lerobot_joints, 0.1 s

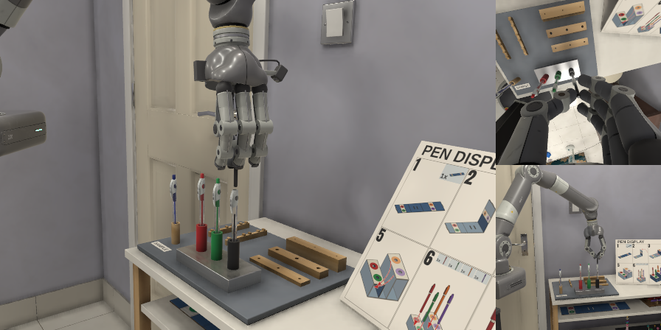R joints -2 33 -26 93 -7 61 24, 632 -208 996, 6 -13 -99, 40 -90 15, 3, tips 0 -15 176, 30 8 177, 0 12 179, -30 9 178. Torso joints 751. Base. Camera 648 -931 1118, 1 98 -19, 100 0 3
{"j1.pos": -1.8, "j2.pos": 32.7, "j3.pos": -25.9, "j4.pos": 92.5, "j5.pos": -6.6, "j6.pos": 60.8, "j7.pos": 24.2, "grip.pos": 2, "thumb_x.pos": 0.0, "thumb_y.pos": -14.7, "thumb_z.pos": 175.8, "index_x.pos": 30.3, "index_y.pos": 7.7, "index_z.pos": 177.0, "middle_x.pos": 0.0, "middle_y.pos": 11.6, "middle_z.pos": 178.8, "ring_x.pos": -30.3, "ring_y.pos": 9.1, "ring_z.pos": 177.8, "t1.pos": 751.3, "forward.pos": 0.0, "left.pos": 0.0, "turn_left.pos": 0.0}

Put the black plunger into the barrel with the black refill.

{"j1.pos": -1.7, "j2.pos": 33.4, "j3.pos": -25.6, "j4.pos": 93.1, "j5.pos": -5.9, "j6.pos": 59.3, "j7.pos": 24.6, "grip.pos": 0, "thumb_x.pos": 0.0, "thumb_y.pos": -11.9, "thumb_z.pos": 174.9, "index_x.pos": 30.3, "index_y.pos": 7.6, "index_z.pos": 177.0, "middle_x.pos": 0.0, "middle_y.pos": 7.8, "middle_z.pos": 177.3, "ring_x.pos": -30.3, "ring_y.pos": 9.0, "ring_z.pos": 177.8, "t1.pos": 751.3, "forward.pos": -0.1, "left.pos": 0.0, "turn_left.pos": 0.0}
